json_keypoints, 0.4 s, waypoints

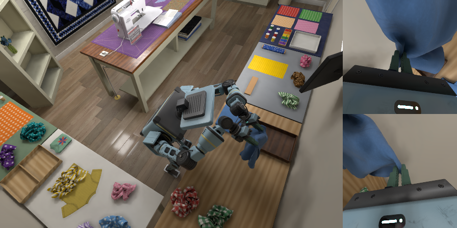R 637 -78 556, 90 1 -44, 44 -4 90, 9. L 649 94 460, 84 0 -54, -54 5 -84, 8. Base. Camera 532 -683 1576, -34 46 -82, 87 49 -8
{"right": {"points": [529.0, -78.6, 608.1, 630.6, -77.1, 542.7, 643.3, -78.3, 568.8]}, "left": {"points": [548.0, 94.1, 524.9, 641.3, 94.9, 448.1, 656.3, 93.4, 471.3]}, "base": [0.0, 0.0, 0.000]}

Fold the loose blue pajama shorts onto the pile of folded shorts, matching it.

{"right": {"points": [521.8, -71.9, 631.6, 628.2, -70.0, 574.6, 638.0, -71.3, 598.6]}, "left": {"points": [544.0, 85.8, 518.8, 638.9, 86.4, 444.2, 652.7, 85.0, 466.4]}, "base": [0.1, 0.1, 0.000]}
